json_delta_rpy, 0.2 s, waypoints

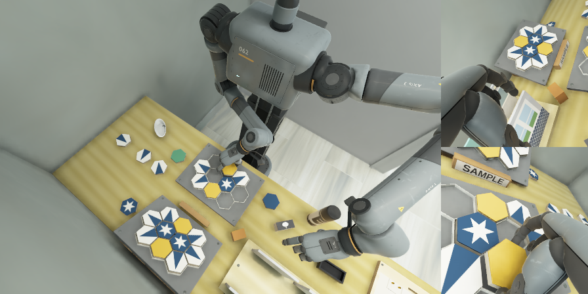R 324 45 957, 0 0 -100, 80 -60 0, 41, tips 17 7 119, 27 84 119, 6 45 64, -14 43 56. L 465 399 1168, 3 -5 -100, -77 64 -5, 53, tips 17 0 124, 28 -94 125, 6 -44 75, -13 -40 67. Base. Camera 649 210 1845, -39 -26 -89, -60 80 3

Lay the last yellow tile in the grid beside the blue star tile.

{"right": {"position": {"x": -0.9, "y": -0.9, "z": -3.1}, "rotation": {"roll": 0.0, "pitch": 0.0, "yaw": -0.5}, "grip": 0.27, "thumb": {"thumb_x": 0.6, "thumb_y": 8.6, "thumb_z": -0.5}, "index": {"index_x": 0.0, "index_y": -8.7, "index_z": -0.9}, "middle": {"middle_x": 0.0, "middle_y": 0.0, "middle_z": -0.1}, "ring": {"ring_x": 0.1, "ring_y": 0.0, "ring_z": -0.1}}, "left": {"position": {"x": 0.1, "y": 0.2, "z": -0.2}, "grip": 0.54, "thumb": {"thumb_x": 0.1, "thumb_y": -0.5, "thumb_z": -0.2}, "index": {"index_x": -0.4, "index_y": 0.0, "index_z": -0.1}, "middle": {"middle_x": 0.0, "middle_y": -0.1, "middle_z": -0.6}, "ring": {"ring_x": -0.2, "ring_y": -0.3, "ring_z": -0.5}}}
